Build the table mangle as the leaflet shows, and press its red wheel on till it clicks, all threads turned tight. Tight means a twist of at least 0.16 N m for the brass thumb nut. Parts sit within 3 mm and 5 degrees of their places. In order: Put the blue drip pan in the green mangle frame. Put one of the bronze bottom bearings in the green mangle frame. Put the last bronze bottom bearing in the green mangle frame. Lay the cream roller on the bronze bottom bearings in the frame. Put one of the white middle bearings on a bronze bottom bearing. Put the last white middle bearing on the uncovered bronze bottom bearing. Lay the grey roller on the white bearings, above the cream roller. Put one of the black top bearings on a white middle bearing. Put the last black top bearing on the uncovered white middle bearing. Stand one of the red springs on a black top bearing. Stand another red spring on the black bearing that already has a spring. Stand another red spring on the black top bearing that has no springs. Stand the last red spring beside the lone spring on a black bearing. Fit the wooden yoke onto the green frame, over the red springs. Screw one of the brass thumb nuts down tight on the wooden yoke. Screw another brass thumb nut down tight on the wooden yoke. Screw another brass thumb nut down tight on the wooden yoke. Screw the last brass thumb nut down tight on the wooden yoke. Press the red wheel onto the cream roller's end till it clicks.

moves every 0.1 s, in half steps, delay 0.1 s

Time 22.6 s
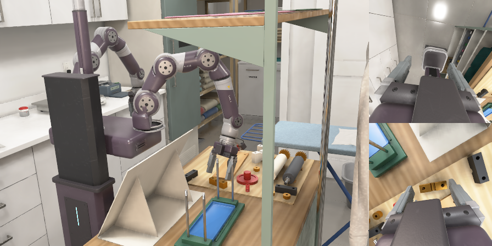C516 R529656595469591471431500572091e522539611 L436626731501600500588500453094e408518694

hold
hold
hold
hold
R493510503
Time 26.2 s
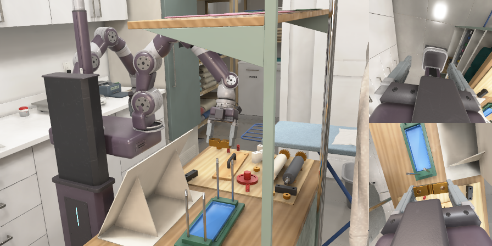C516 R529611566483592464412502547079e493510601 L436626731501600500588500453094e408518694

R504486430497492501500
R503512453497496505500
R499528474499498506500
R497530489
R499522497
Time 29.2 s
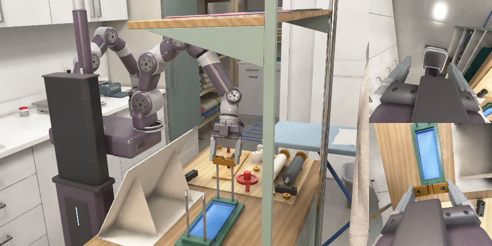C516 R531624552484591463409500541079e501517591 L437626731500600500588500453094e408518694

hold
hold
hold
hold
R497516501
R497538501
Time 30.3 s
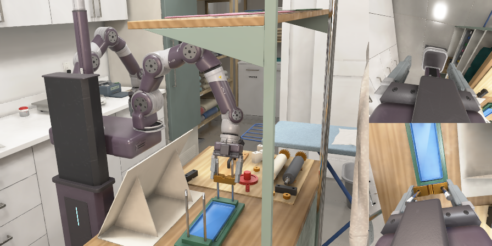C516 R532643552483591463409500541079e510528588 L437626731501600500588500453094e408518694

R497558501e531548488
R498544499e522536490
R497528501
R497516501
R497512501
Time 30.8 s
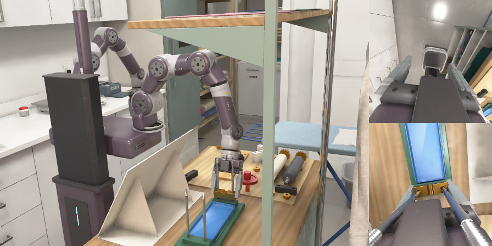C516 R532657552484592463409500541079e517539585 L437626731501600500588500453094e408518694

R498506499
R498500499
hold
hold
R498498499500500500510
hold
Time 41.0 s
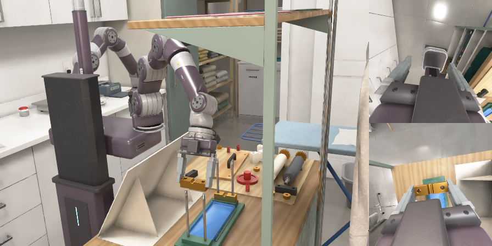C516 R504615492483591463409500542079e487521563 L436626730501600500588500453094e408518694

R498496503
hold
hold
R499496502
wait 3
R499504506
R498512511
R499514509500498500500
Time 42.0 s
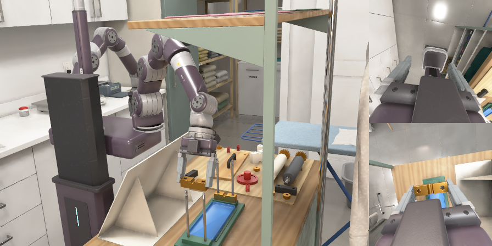C516 R504615493483591463409500542079e487521563 L436626730501600500588500453094e408518694

R499512506e505500491 Le500502500
R498510503
R496508502
hold
R499498502
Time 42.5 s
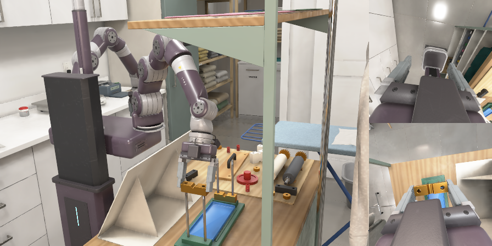C516 R504619494483591463409500541079e488521562 L436626730501600500588500453094e408518693

hold
hold
hold
R496504502
R496510502
R497510501
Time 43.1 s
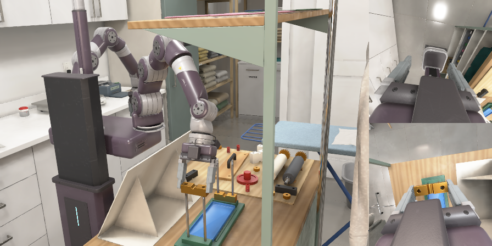C516 R504620494483591463409500541079e488522561 L436626730501600500588500453094e408518693

R499506502
R498506499
R497504498
R498500503
R500498507
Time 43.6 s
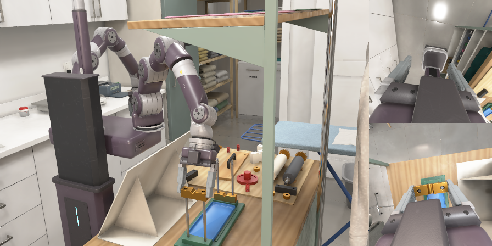C516 R504623494483591463409500541079e489523560 L436626731501600500588500453094e408518693

R502496504
R503496499
R497494501
R491496504500500500500
R493500503
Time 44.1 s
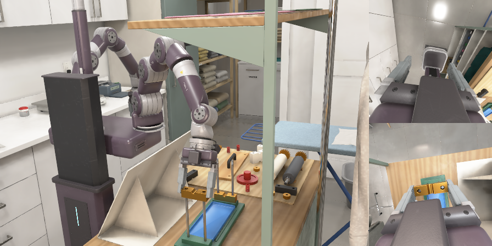C516 R505623494483591463409500541079e489524560 L436626730501600500588500453094e408518693

R499504502
hold
hold
hold
R499514502
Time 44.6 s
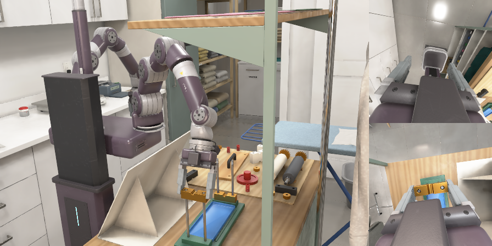C516 R504624494483591463409500541079e489524560 L436626730501600500588500453094e408518693

R497536501
R497556501
R497570501
R499576502
R499576502
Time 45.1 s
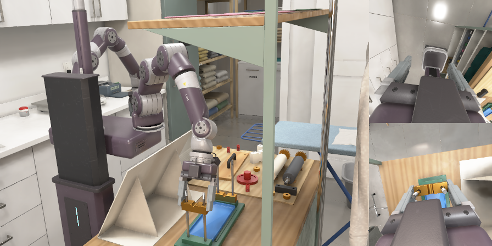C516 R504636494483591463409500541079e492531555 L436626731501600500588500453094e408518693

R497568501
R497558501
R499544502
R499528502
R496518502
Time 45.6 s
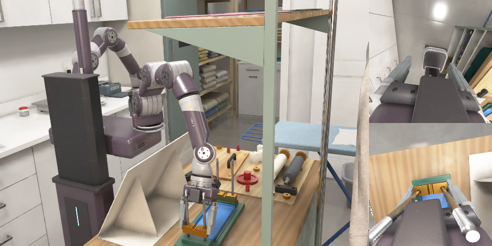C516 R504654494483591463409500541079e495544550 L436626731501600500588500453094e408518693

R497512501
hold
R499500502
hold
hold
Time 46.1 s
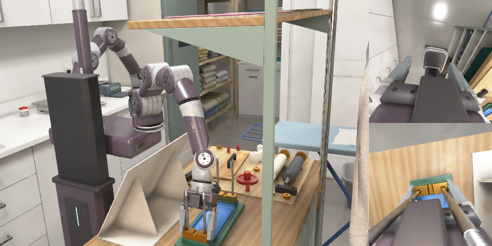C516 R504658494483591463409500541079e495547549 L436626731501600500588500453094e408518693

hold
R497498501500500500510
hold
hold
hold
R501490505
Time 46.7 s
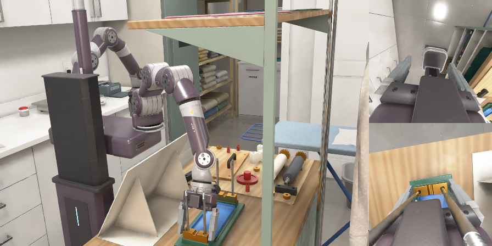C516 R504658494483591463409500541089e495547549 L436626731501600500588500453094e408518693

R503472514
R508454521
R511446525
R521438536498498499500
R535430551499496497500
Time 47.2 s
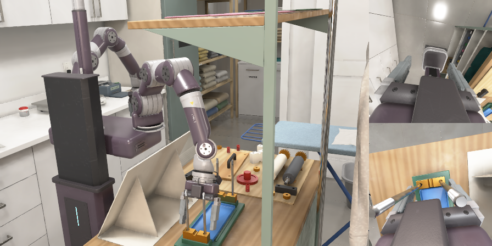C516 R506650497483591463409500541089e495540553 L436626731501600500588500453094e408518693

R548424568501492498500
R557422581502490501500
R563426589501488503500
R566434593501486505500
R571440596501484505500
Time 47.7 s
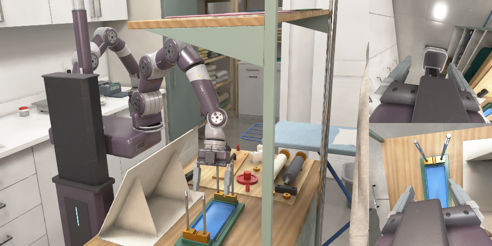C516 R519631515486591461406501534089e497524570 L436626731501600500588500453094e408518693

R571448599504484505500
R572458602505486503471
R574466605506488501500
R576474606511490497500
R580482608513492494500
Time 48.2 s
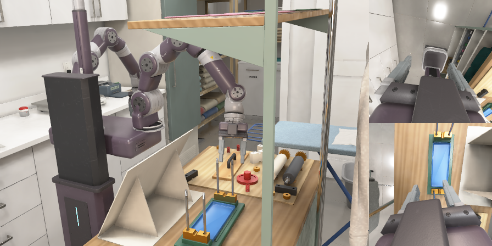C516 R539618542488591460402497521060e501516588 L436626731500600500588500453094e408518693

R579492610515494490500
R579498613520498486500
R578506615524502484500
R577514614527506481500
R578520615530510481500
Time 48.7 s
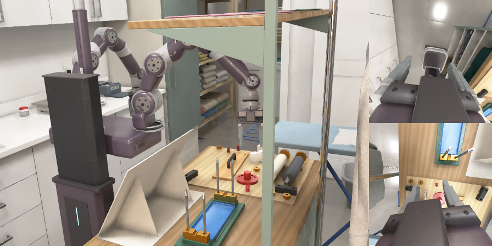C516 R560616571498596473402503518060e508517599 L436626731500600500588500453094e408518693

R578524615531512479500
R577530614531514479500
R573534611530516481500
R571540610530516481500
R571544610529514483500
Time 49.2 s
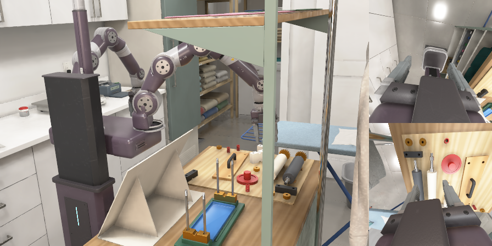C516 R580624601512599497406512532060e518525606 L436626731501600500588500453094e408518693

R569546607525512485500
R566550605522510487500e548558536 Le500502500
R554552593518506490500
R540550573514502492500
R527544549510500495500
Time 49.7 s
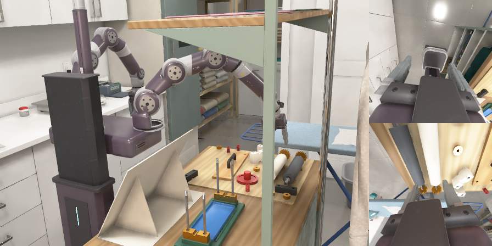C516 R598638629523596515411514544060e529540615 L437626731501600500588500453094e408518693

R514538527
R504532512
R501524503
R497516501
R498510499
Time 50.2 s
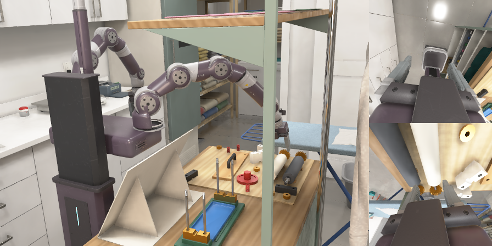C516 R602648636525595519412514545060e534549618 L436626731501600500588500453094e408518693

R498506499
R498502499
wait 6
R497498498
hold
hold
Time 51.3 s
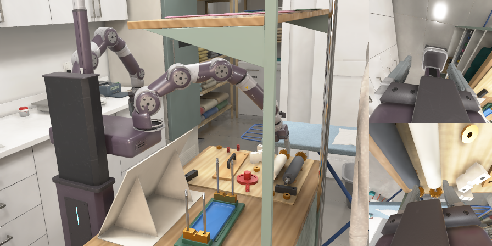C516 R602650636525595520412514545060e534551618 L436626731500600500588500453094e408518693

hold
R494510499502500501500
R492522498
R494532499
R496534500501502498500
R496534500
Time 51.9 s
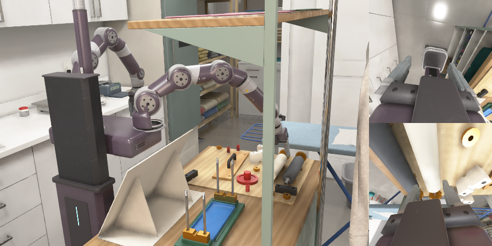C516 R601655636525595520412513545060e535554618 L436626731501600500588500453094e408518693

R498530499
R498522499
R498514499
hold
R498500499
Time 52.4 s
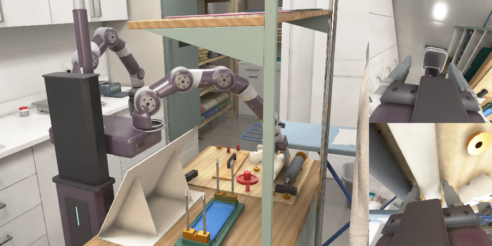C516 R601663636525595520412514546060e536560618 L436626731501600500588500453094e408518693

hold
R496498500500500500460
R496498500500500500460
R498498499500500500460
R498498499500500500490
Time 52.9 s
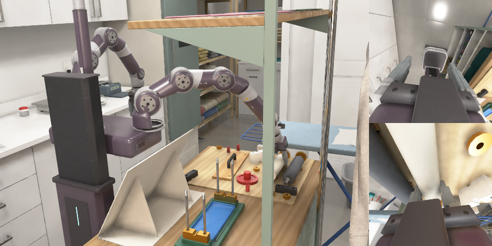C516 R601663636526595520412514546047e537560618 L436626731501600500588500453094e408518693

R498498499500500500490
R498498499500500500490
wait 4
R496476500
R495454497
R488432486497498501500
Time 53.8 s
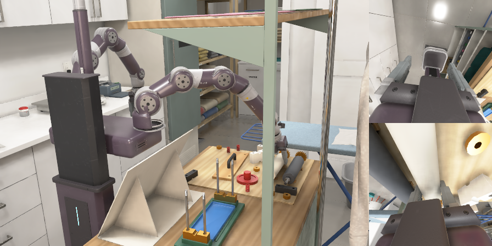C516 R601661636526594521412513546047e536559618 L437626731500600500588500453094e408518693

R469422470496498502500
R450416447492494502500
R438416425489490503500
R430420411485484502500
R428422406484480500500
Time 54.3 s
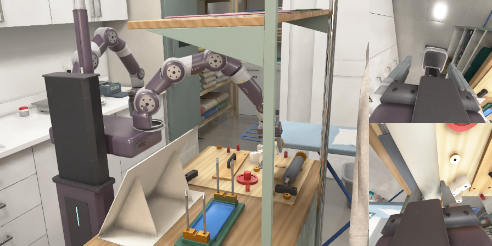C516 R590642623523596517410515540047e528540612 L436626731500600500588500453094e408518693

R427426405482478499500
R424430401482478499500
R424434401484482500500
R423436398486486501500
R422440397490492501500
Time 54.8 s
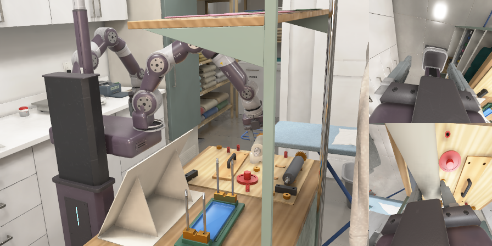C516 R571625598523597509404520520047e511520601 L436626731500600500588500453094e408518693

R421444394493498503500
R420448396498506503500
R421450394502512504500
R418456395508516502500
R417462394511518502500
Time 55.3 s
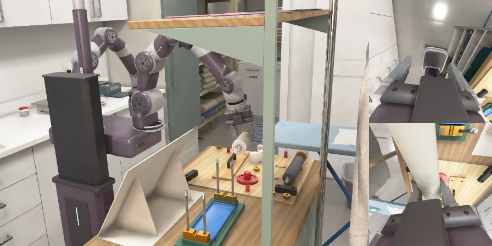C516 R551612571521597510405518524047e494511592 L436626731500600500588500453094e408519693

R417472394512518500500
R418482395511516497500
R424496401511514497500
R432512415508510498500
R450530440507504500500
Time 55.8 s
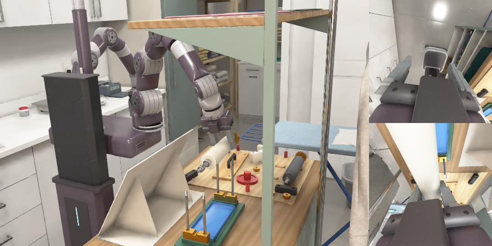C516 R530609544525595520410516540047e484511579 L436626731501600500588500453094e408519693

R468548464503502502500
R485570482501502503500
R494584494
R497580498
R497564498
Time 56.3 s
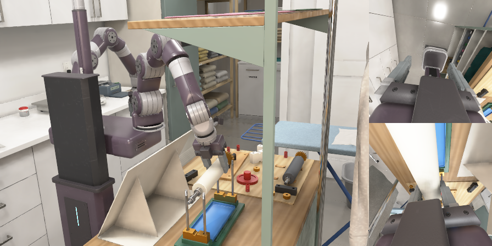C516 R525627538525593525410513542047e486521565 L436626730501600500588500453094e408519693

R497544498
R496526500
R496510500
hold
hold
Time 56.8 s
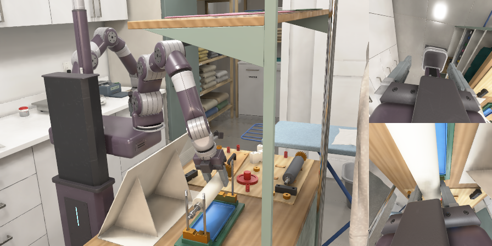C516 R525637538526594524410514542047e489527560 L436626730501600500588500453094e408519693

hold
R498494499496500502500
hold
R497494501
hold
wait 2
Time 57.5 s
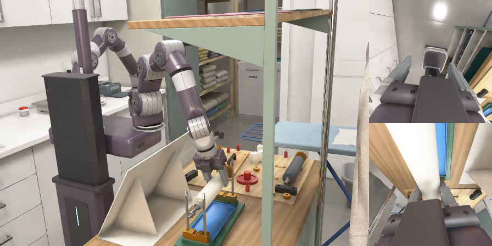C516 R525637538525594524410513542047e489527560 L436626730501600500588500453094e408519693

R498514503496500500500
R498536503
R498554503
R497558501
R496548500
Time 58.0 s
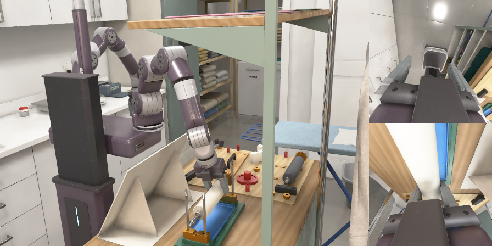C516 R525647538525594523410514541047e491532558 L436626731501600500588500453094e408519693

R496532500
R496520500
R497514501
R497510501
R498506499
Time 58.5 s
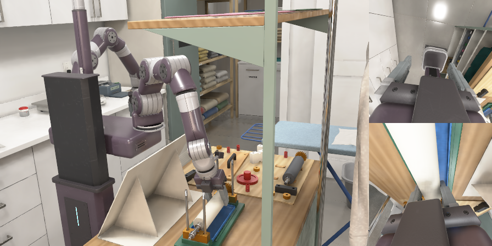C516 R525655539525594523410514542047e493540554 L436626731501600500588500453094e408519693

R498502499
R497498501
hold
hold
R497500501500500500512
hold
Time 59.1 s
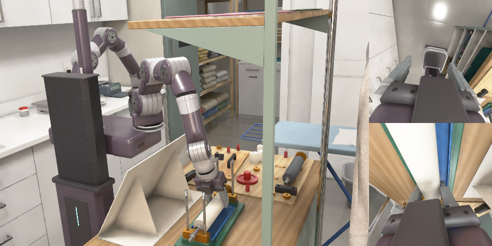C516 R525657538525594523410514542047e493541554 L436626730501600500588500453094e408519693

hold
hold
R499488502
R499468502
R499450502
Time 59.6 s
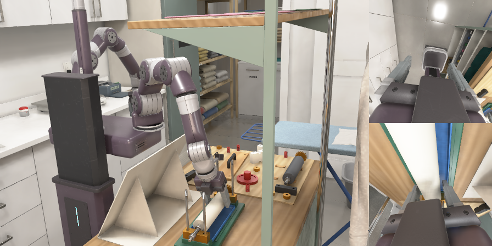C516 R525656538525594523410514542059e493540554 L436626730501600500588500453094e408519693

R496442502
R502432501497498501500
R509422501493498500500
R522410506487496502500
R538400518483490506500
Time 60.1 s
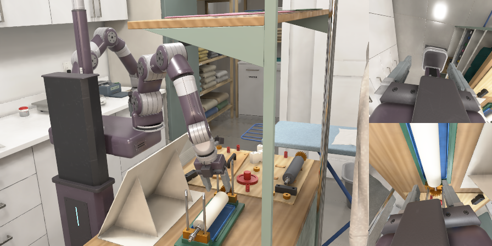C516 R526640538525595520410515541059e490528561 L436626730501600500588500453094e408519693

R550404537479484508500
R561416558479480511500
R562436579481476512500
R560458594484472511500
R557476607484470511532
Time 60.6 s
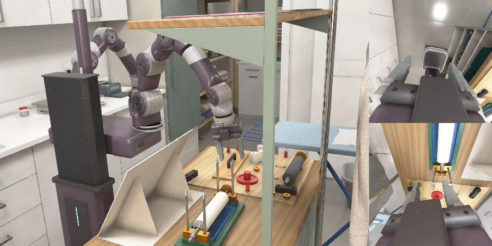C516 R539617550515599504404514524059e492513581 L436626731500600500588500453094e408519693

R554490616486468512500
R549502620487468513500
R545512620487468511500
R544518622486468508500
R540524620486470508500
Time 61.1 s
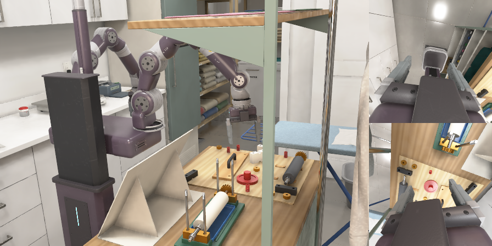C516 R554615580505600491400504493091e500512598 L436626731500600500588500453094e408519693

R538528619484474507500
R537532618483476506500
R538536616483478501500
R538540616482482499500
R536544615483484494500
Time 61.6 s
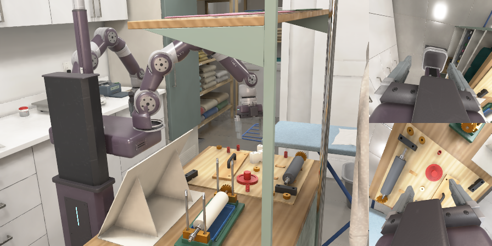C516 R566623611503597475405495470091e512521617 L437626731500600500588500453094e408519693

R537548613485484491500
R536552610488486488500
R535556609491486488500
R531558596495488490500
R524558577498490492500
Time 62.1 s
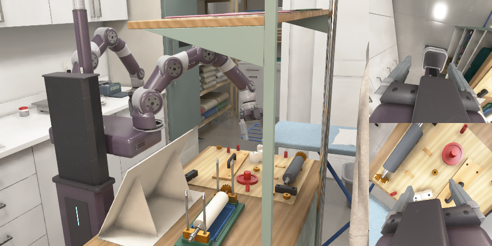C516 R576635641514592462409497458091e520538639 L436626731501600500588500453094e408518693

R514552550500492493500
R506544525
R500536507
R499528502502498501500
R498520499
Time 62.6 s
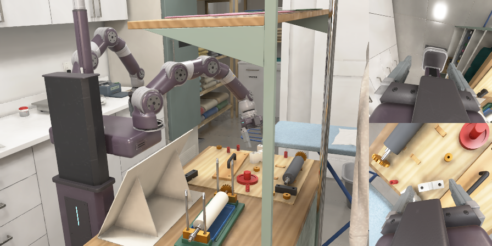C516 R581648654520590462411500454091e523552648 L436626731501600500588500453094e408518693

R498512499
R497506501
R496502500
R497500498
hold
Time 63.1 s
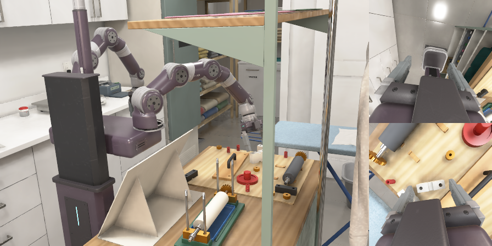C516 R581652654520590462412500453091e524555648 L436626731500600500588500453094e408518693

hold
hold
R499510497
R503522495501498498500
R503528495
R501528498
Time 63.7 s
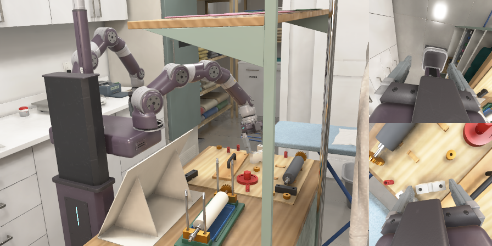C516 R581655653521590463412500452091e524557648 L436626731501600500588500453094e408518693

R498522499
R497514498
R497506498
hold
R497498501
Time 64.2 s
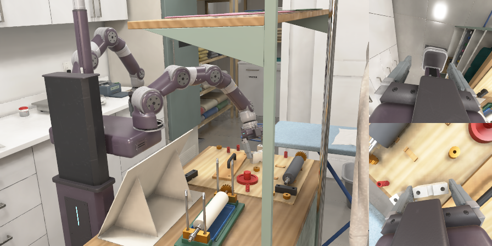C516 R581660653521590463412501452091e525561648 L436626731501600500588500453094e408518693

R497498501500500500460
R498498499500500500460
R498496499500500500460
R498496499500500500490
R497496501500500500490
R496496500500500500490
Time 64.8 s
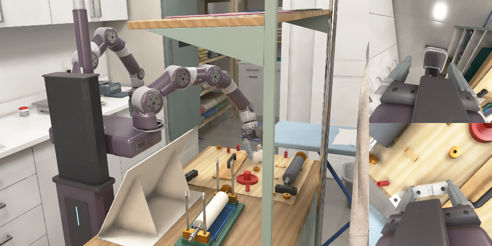C516 R582660653521590463412500452079e526561648 L437626731500600500588500453094e408518693

hold
R498498499
hold
hold
hold
R497478498
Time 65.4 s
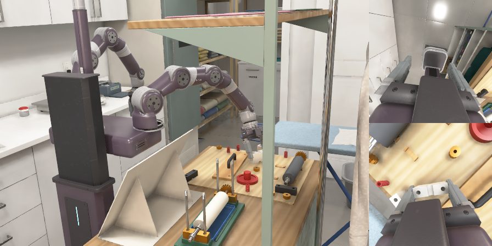C516 R582660653521590463412500452079e526561648 L436626731501600500588500453094e408518693

R496456495
R488440481500504500500
R478434463499508502500
R467428438498514503500
R454428417497522505500
